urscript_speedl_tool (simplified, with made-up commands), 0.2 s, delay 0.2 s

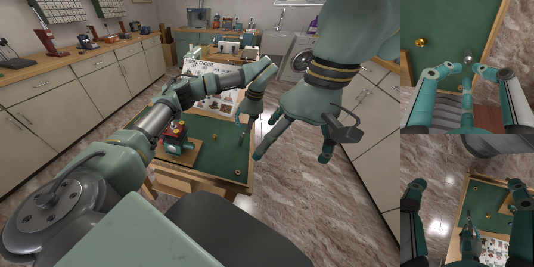R 199 242 214, 0 100 0, -84 0 55, 142, tips 0 -82 147, 71 41 147, -71 41 147. L 200 400 448, 0 100 0, 90 0 44, 22, tips 0 19 147, 16 -9 146, -16 -9 147. Base. Head 33 44. Camera 534, 0 70 71, 100 0 0

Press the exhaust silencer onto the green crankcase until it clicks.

right: speedl(in_tool([0.000, 0.000, 0.000, 0.00, 0.00, 0.00]), a=5)
right: rq_move(0)
right: set_thumb([0.000, 0.000, 0.000])
right: set_index([0.000, 0.000, 0.000])
right: set_middle([0.000, 0.000, 0.000])
left: speedl(in_tool([0.003, 0.005, 0.062, 0.00, 0.00, 0.00]), a=5)
left: rq_move(216)
left: set_thumb([0.000, 0.000, 0.000])
left: set_index([0.000, 0.000, 0.000])
left: set_middle([0.000, 0.000, 0.000])
set_base([0.000, 0.000, 0.00])
set_head([0.00, 0.00])
